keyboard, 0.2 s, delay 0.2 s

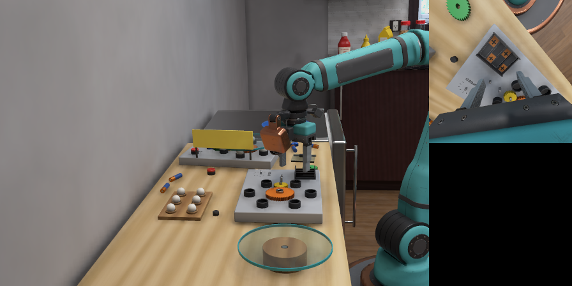R 195 459 1328, -1 100 -1, 72 0 -69, 68. Camera 1392, -2 28 96, 100 6 0

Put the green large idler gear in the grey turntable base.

> d20 f10 w40 q1 x12
